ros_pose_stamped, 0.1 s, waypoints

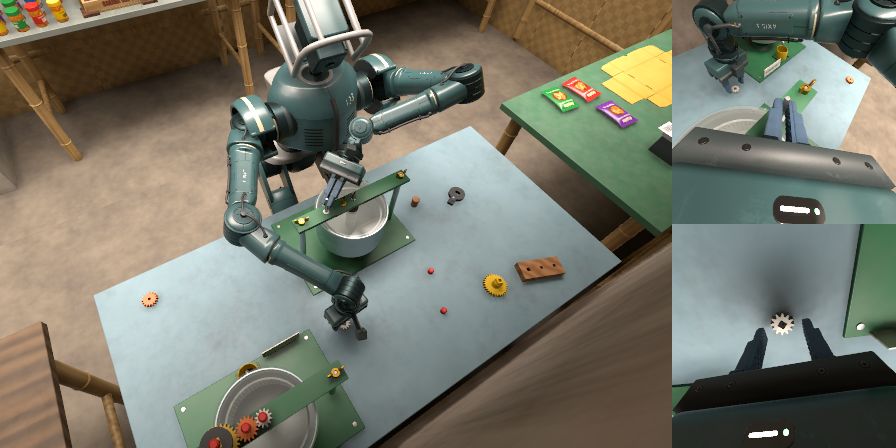R 580 -227 34, -1 0 -100, 8 -100 0, 50. L 344 -145 265, 43 -74 -51, -86 -50 0, 7. Base. Camera 839 -469 1061, -45 32 -84, 53 85 5
right_pose: {position: {x: 0.5798, y: -0.2273, z: 0.0338}, orientation: {x: -0.999, y: -0.039, z: 0.003, w: 0.000}}
right_gripper: {position: 0.0499}
left_pose: {position: {x: 0.3442, y: -0.1448, z: 0.2651}, orientation: {x: 0.753, y: -0.433, z: 0.430, w: 0.247}}
left_gripper: {position: 0.0066}
base: {forward: 0.0000, left: 0.0000, turn_left: 0.000}

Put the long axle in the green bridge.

right_pose: {position: {x: 0.5798, y: -0.2272, z: 0.0339}, orientation: {x: -0.999, y: -0.039, z: 0.003, w: 0.000}}
left_pose: {position: {x: 0.3442, y: -0.1449, z: 0.2651}, orientation: {x: 0.754, y: -0.433, z: 0.427, w: 0.246}}
left_gripper: {position: 0.0000}
base: {forward: -0.0002, left: -0.0005, turn_left: 0.000}
